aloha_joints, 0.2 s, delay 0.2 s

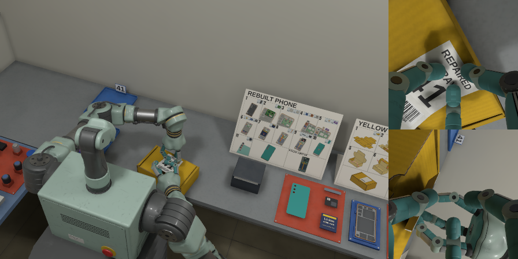R joints 3 29 -42 142 12 -53 52, 401 -22 931, 77 62 -18, 28 -6 96, 33, tips 0 -28 147, 19 11 146, -20 12 146. L joints 78 6 -83 84 -141 115 26, 494 -39 886, 1 0 -100, 98 -22 1, 20, tips 0 18 147, 16 -9 147, -16 -9 147. Torso joints 361. Base. Camera -528 -425 2151, 68 20 -71, 34 -94 6
[1.358, 0.107, -1.454, 1.468, -2.463, 2.006, 0.459, 0.14, 0.000, 0.018, 0.147, 0.016, -0.009, 0.147, -0.016, -0.009, 0.147, 0.048, 0.513, -0.727, 2.477, 0.217, -0.927, 0.914, 0.23, 0.000, -0.028, 0.147, 0.019, 0.011, 0.146, -0.020, 0.012, 0.146, 0.361, 0.000, 0.000, 0.000]

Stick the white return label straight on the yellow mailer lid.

[1.398, 0.127, -1.445, 1.543, -2.439, 2.054, 0.490, 0.24, 0.000, 0.026, 0.147, 0.021, -0.012, 0.147, -0.021, -0.011, 0.147, -0.029, 0.838, -0.627, 2.512, 0.234, -0.539, 0.870, 0.21, 0.000, -0.023, 0.147, 0.020, 0.011, 0.146, -0.020, 0.012, 0.146, 0.361, 0.000, 0.000, 0.000]
